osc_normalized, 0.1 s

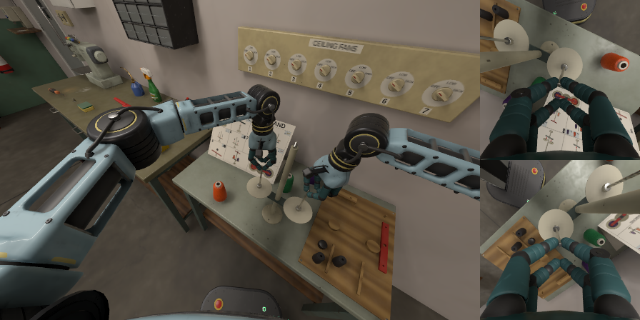R 412 -196 256, 5 11 -99, 93 35 9, 2, tips 19 -10 131, 19 8 130, -19 6 130, -19 -6 130. L 507 -43 257, -6 -10 -99, 14 98 -11, 0, tips 19 7 130, 19 -9 131, -19 -5 130, -19 5 130. Base. Camera 134 6 672, 68 6 -74, 8 -100 0

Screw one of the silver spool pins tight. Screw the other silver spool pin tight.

[-0.019, 0.008, -0.002, 0.017, 0.029, -0.320, 1.00, 0.000, 0.012, -0.007, 0.000, -0.011, -0.008, 0.000, -0.011, -0.011, 0.000, 0.011, -0.011, -0.015, -0.016, 0.002, -0.016, -0.032, -0.329, 1.00, -0.005, 0.008, 0.004, 0.000, 0.000, 0.000, 0.000, 0.000, 0.000, 0.000, 0.000, 0.000, 0.000, 0.000, 0.000]
